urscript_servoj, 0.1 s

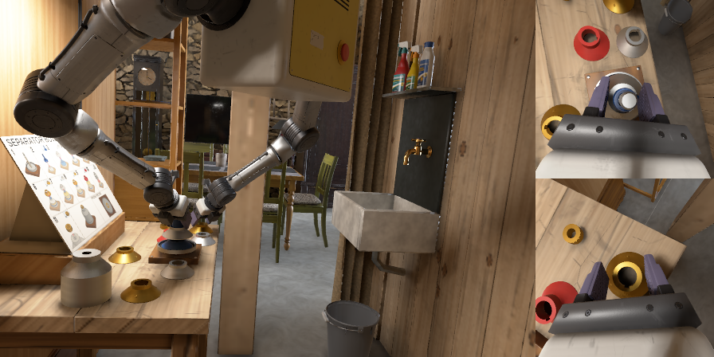R joints 34 44 -82 77 -6 -42 -81, 522 -348 44, 68 -16 -72, -23 -97 0, 57. L joints 59 10 -120 87 4 -24 -113, 394 -115 107, 25 -68 -70, -94 -34 0, 45. Torso joints 581. Base. Camera -402 655 404, 54 -83 -14, -83 -55 7
servoj([0.5981, 0.7653, -1.4305, 1.3469, -0.1097, -0.7319, -1.4114]) # right
rq_move(101) # right
servoj([1.0276, 0.1697, -2.0876, 1.5173, 0.0770, -0.4116, -1.9681]) # left
rq_move(133) # left
set_torso([0.581])
set_base([0.000, 0.000, 0.0000])

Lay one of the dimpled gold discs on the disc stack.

servoj([0.5982, 0.7631, -1.4299, 1.3418, -0.1111, -0.7288, -1.4109]) # right
rq_move(199) # right
servoj([0.9799, 0.1595, -2.0790, 1.4447, 0.0389, -0.3720, -1.9667]) # left
rq_move(159) # left
set_base([0.000, 0.000, -0.0003])
